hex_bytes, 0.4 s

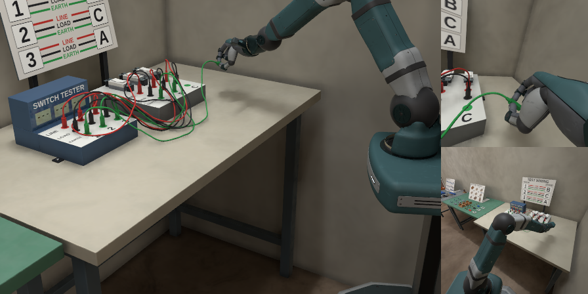R -9 556 1805, -57 81 14, -20 -31 93, 1, tips 18 35 106, 19 57 108, 6 44 63. Base. Camera 667, 0 43 90, 100 1 0

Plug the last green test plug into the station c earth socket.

9AF8088BE71FB1B9CFFFF8008008007FF7F47F480080D801800800800
